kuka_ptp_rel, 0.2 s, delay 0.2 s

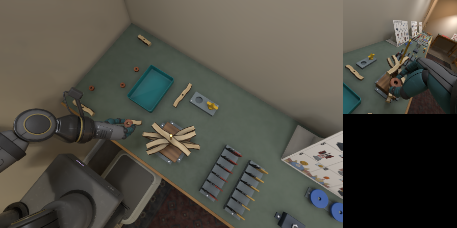R joints 34 -20 49 134 145 -47 -51, 406 17 257, 43 6 -90, 13 -99 0, 11, tips 13 22 104, 13 56 105, 6 36 57. Torso joints 573. Base. Camera 417 -138 729, 19 13 -97, 57 -82 0

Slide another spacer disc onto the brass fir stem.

PTP_REL {A1 3.55, A2 2.99, A3 -2.79, A4 -5.17, A5 -1.41, A6 -2.23, A7 -2.15}
GRIP(0.0)
